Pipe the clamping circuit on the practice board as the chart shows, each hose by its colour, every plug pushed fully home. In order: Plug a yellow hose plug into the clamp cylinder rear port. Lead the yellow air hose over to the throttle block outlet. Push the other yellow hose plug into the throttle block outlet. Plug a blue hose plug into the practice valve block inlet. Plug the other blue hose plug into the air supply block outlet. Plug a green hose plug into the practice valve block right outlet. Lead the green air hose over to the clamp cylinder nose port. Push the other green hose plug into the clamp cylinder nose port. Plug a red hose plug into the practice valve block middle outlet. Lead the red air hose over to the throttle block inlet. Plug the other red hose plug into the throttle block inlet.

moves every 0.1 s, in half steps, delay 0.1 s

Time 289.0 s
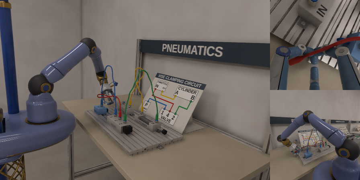C513 R463605581536581454421500438000t500490632i505501634m494501634e433510543

R492512517
R495508509
hold
hold
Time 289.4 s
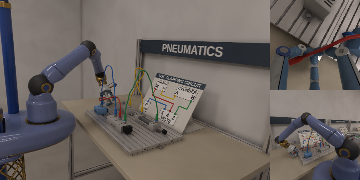C513 R462608585536581454421500438000t500490632i505501634m494501634e433513546

hold
hold
hold
Rt500502498i493498495m508498494
Rt500494501i503504498m497504497
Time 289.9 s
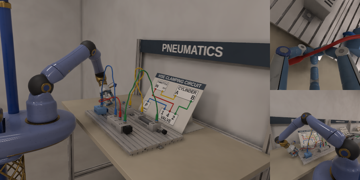C513 R462608585536581454421500438000t500490632i505501634m494501634e433513546

Rt500485501i515511499m486510498
Rt500483501i518513500m482512499
Ri516510501
hold
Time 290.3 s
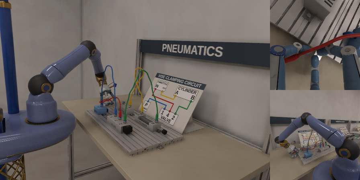C513 R462608585536581454421500438022t500478633i515509633m485508632e433513546

hold
hold
hold
hold
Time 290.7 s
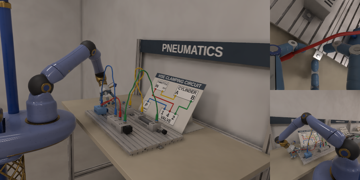C513 R462608585536581454421500438039t500472633i524514633m476514633e433513546

hold
Ri500500499
hold
hold
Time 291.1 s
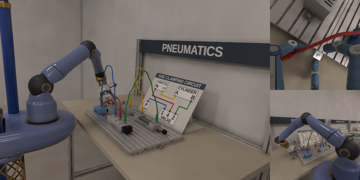C513 R462608585536581454421500438040t500472633i524514633m476514633e433513546

R500496502
R502490504500502500500
R503484510504508502500
R502482520508514503500
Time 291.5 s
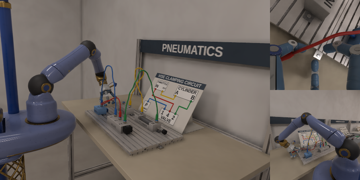C513 R462607585536581454421500439040t500472633i524514632m476514633e432513546

R503484526513518505500
R502486530515524506500
R502488530517530508500
R502490530517532510500
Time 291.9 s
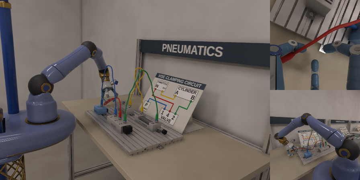C513 R462604591526587457412502452040t500472633i524514632m476514633e434514546

R503492528515534510500
R503492524513534510500
R502492520513534510500
R502490516513534510500
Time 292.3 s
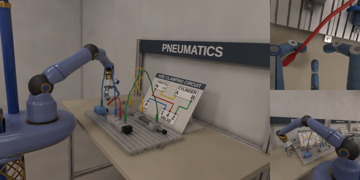C513 R462602597509592462403499475040t500472633i524514632m476514633e437517546

R501492512510534513500
R501494508507530511500
R503494506505524509500
R500494502505520507500
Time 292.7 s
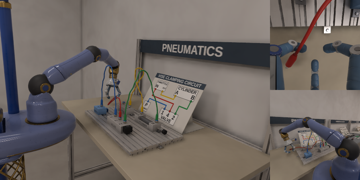C513 R462601599494595468400493497040t500472633i524514632m476514633e440520545

R500496500503514506500
R502498500
hold
R500500500500500500500
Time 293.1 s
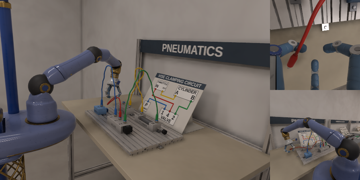C513 R462600600488595470401489505040t500472633i524514632m476514633e441521544

hold
R498502500499498494500t500496501i505503502m495503501
R498504500500496486500t500492505i509505507m491505507
R496508500501494476500t500491506
